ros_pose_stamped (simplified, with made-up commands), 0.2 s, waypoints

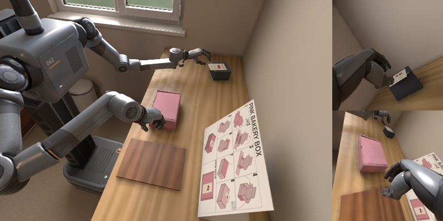R 524 -84 1004, 0 -1 -100, 58 81 0, 30, tips 17 24 123, 26 70 125, 6 70 125, -15 70 121. L 699 565 972, 74 26 -62, -59 -21 -78, 26, tips 17 -26 123, 25 -69 124, 6 -69 124, -15 -69 121. Base. Camera 686 -508 1605, -15 65 -74, 96 26 3
right_pose: {position: {x: 0.5240, y: -0.0842, z: 1.0039}, orientation: {x: 0.306, y: 0.952, z: -0.003, w: 0.003}}
right_gripper: {position: 0.0300}
right_thumb: {thumb_x: 0.0168, thumb_y: 0.0236, thumb_z: 0.1233}
right_index: {index_x: 0.0256, index_y: 0.0702, index_z: 0.1245}
right_middle: {middle_x: 0.0056, middle_y: 0.0700, middle_z: 0.1246}
right_ring: {ring_x: -0.0147, ring_y: 0.0705, ring_z: 0.1209}
left_pose: {position: {x: 0.6986, y: 0.5648, z: 0.9723}, orientation: {x: -0.737, y: 0.518, z: -0.253, w: 0.352}}
left_gripper: {position: 0.0265}
left_thumb: {thumb_x: 0.0168, thumb_y: -0.0258, thumb_z: 0.1235}
left_index: {index_x: 0.0255, index_y: -0.0686, index_z: 0.1242}
left_middle: {middle_x: 0.0056, middle_y: -0.0691, middle_z: 0.1244}
left_ring: {ring_x: -0.0146, ring_y: -0.0691, ring_z: 0.1208}
base: {forward: 0.0000, left: 0.0000, turn_left: 0.000}

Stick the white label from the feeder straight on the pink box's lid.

right_pose: {position: {x: 0.5243, y: -0.0843, z: 1.0036}, orientation: {x: 0.306, y: 0.952, z: -0.003, w: 0.002}}
right_gripper: {position: 0.0303}
right_thumb: {thumb_x: 0.0169, thumb_y: 0.0228, thumb_z: 0.1235}
right_index: {index_x: 0.0256, index_y: 0.0706, index_z: 0.1246}
right_middle: {middle_x: 0.0056, middle_y: 0.0705, middle_z: 0.1244}
right_ring: {ring_x: -0.0152, ring_y: 0.0707, ring_z: 0.1213}
left_pose: {position: {x: 0.7025, y: 0.5664, z: 0.9499}, orientation: {x: -0.731, y: 0.514, z: -0.259, w: 0.368}}
left_gripper: {position: 0.0274}
left_thumb: {thumb_x: 0.0168, thumb_y: -0.0250, thumb_z: 0.1235}
left_index: {index_x: 0.0259, index_y: -0.0691, index_z: 0.1242}
left_middle: {middle_x: 0.0056, middle_y: -0.0698, middle_z: 0.1244}
left_ring: {ring_x: -0.0149, ring_y: -0.0690, ring_z: 0.1209}
base: {forward: -0.0001, left: 0.0000, turn_left: 0.000}
